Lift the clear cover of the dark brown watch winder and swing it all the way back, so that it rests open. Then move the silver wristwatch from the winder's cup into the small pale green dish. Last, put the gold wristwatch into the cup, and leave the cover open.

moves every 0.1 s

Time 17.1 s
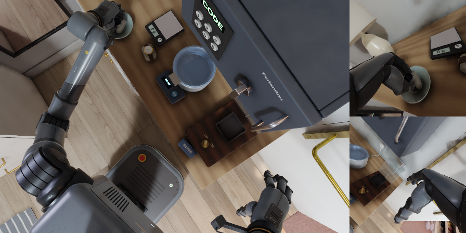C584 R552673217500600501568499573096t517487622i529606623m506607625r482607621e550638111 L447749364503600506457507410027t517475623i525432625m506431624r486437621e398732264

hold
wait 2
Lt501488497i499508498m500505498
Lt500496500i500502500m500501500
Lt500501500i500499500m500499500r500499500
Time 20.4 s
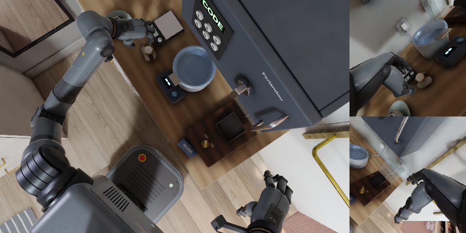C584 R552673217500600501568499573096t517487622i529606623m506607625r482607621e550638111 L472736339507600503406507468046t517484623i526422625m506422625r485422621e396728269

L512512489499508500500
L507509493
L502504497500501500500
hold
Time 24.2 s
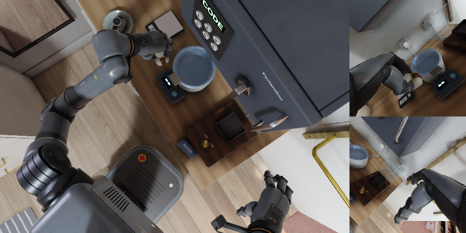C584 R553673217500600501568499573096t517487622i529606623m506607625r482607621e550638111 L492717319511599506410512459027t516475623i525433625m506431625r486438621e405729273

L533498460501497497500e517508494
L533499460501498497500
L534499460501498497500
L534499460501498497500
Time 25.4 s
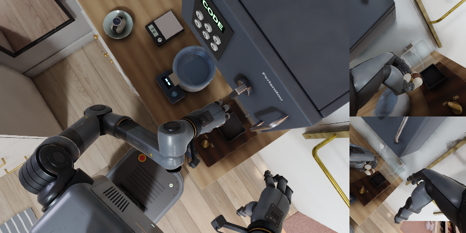C584 R553673217500600501568499573096t517487622i529606623m506607625r482607621e550638111 L537716267521597513418525449027t516475623i525433625m506431625r486438621e439732268

L528513471501498498500
L519520484500498498500
L510523496
L503516502
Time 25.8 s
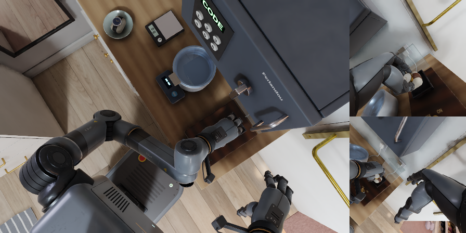C584 R553673217500600501568499573096t517487622i529606623m506607625r482607621e550638111 L546724259523596515420527447027t516475623i525433625m506431625r486438621e443733264

hold
hold
L500500499
L500501500
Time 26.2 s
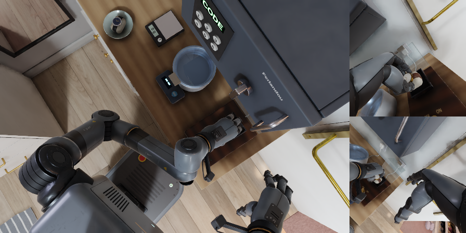C584 R552673217500600501568499573096t517487622i529606623m506607625r482607621e550638111 L546726259523596514420527447027t516475623i525433625m506431625r486438621e442733264

L502508502501499500500
L505515503
L505516503
L503514502
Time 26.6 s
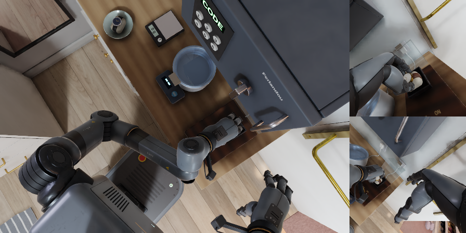C584 R553673217500600501568499573096t517487622i529606623m506607625r482607621e550638111 L547731260523596515420528447027t516475623i525433625m506431625r486438621e441734264

L502511501
L501508501
hold
L500501500
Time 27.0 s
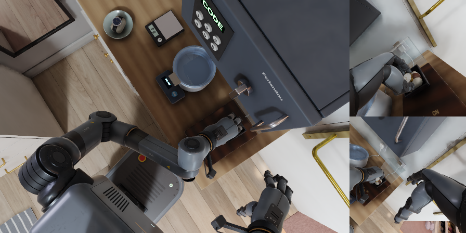C584 R552673217500600501568499573096t517487622i529606623m506607625r482607621e550638111 L548735261523596515420528447027t516475623i525433625m506431624r486438621e440734264

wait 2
Lt501491498i500505499m500504499
Lt500501500i500501500m500501500
Li500499500m500499500r500499500
Lt500501500i500498500m500498500r500498500
Lt500501500i500498500m500497500r500497500
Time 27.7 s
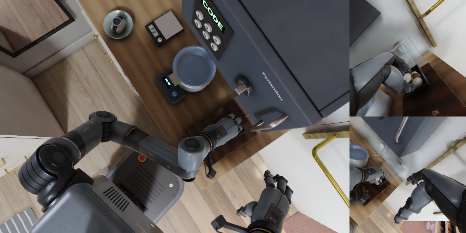C584 R553673217500600501568499573096t517487622i529606623m506607625r482607621e550638111 L548735260523596515420528447031t516478623i526431625m506429625r486437621e440734264

Lt500502500i500497500m500497500r500496500
Lt501504500i501494500m500496500r499491500
Lt501503500i500496500m500498500r499490500
hold
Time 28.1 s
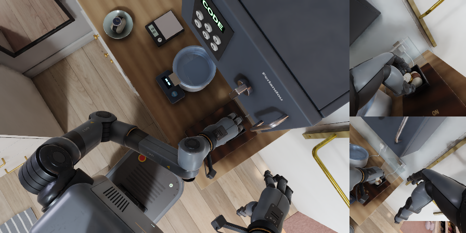C584 R553673217500600501568499573096t517487622i529606623m506607625r482607621e550638111 L548735260523596515420528447038t517481623i526426625m506425625r485428621e440734264

hold
L498493499t500504500i500495500m500496500r499494500
L495479497t500510500i501490500m500490500r499490500e508496504
L488470493t500511500i501489500m500489500r499489500
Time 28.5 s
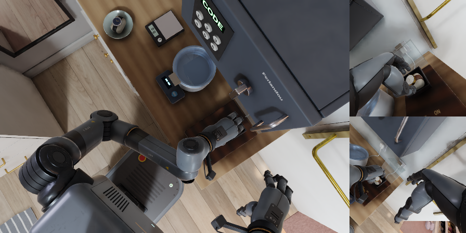C584 R553673217500600501568499573096t517487622i529606623m506607625r482607621e550638111 L547729260523596515420528447051t517487623i527419625m506419625r484419621e441734264

L479470487
L471474481
L466480477
L467487479
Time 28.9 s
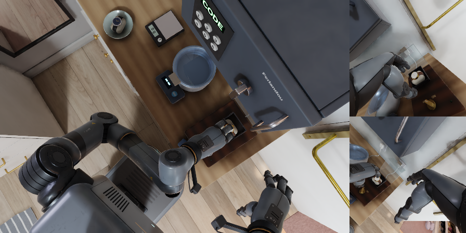C584 R552673217500600501568499573096t517487622i529606623m506607625r482607621e550638111 L534719251524596516420528447061t517492623i527415625m506414625r484414621e441735263

L474491484
L484494490
L493498495
Le501499502
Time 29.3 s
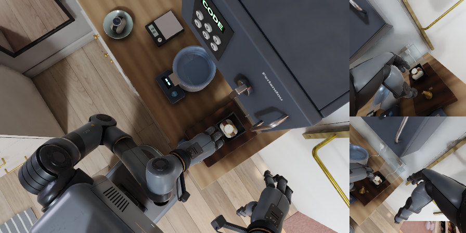C584 R553673217500600501568499573096t517487622i529606623m506607625r482607621e550638111 L528717247523596516420528447062t517492623i527414625m506414625r484414621e439736261

hold
hold
hold
hold
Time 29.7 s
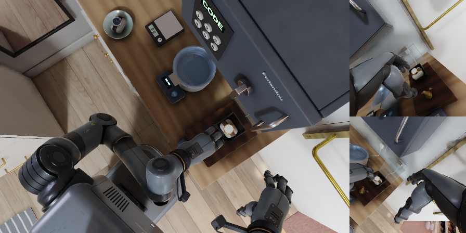C584 R552673217500600501568499573096t517487622i529606623m506607625r482607621e550638111 L528717247523596516420528447062t517492623i527414625m506414625r484414621e439736262

hold
hold
hold
hold
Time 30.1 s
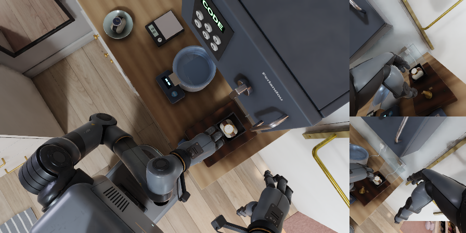C584 R553673217500600501568499573096t517487622i529606623m506607625r482607621e550638111 L528717247523596516420528447062t517492623i527414625m506414625r484414621e439736262

done
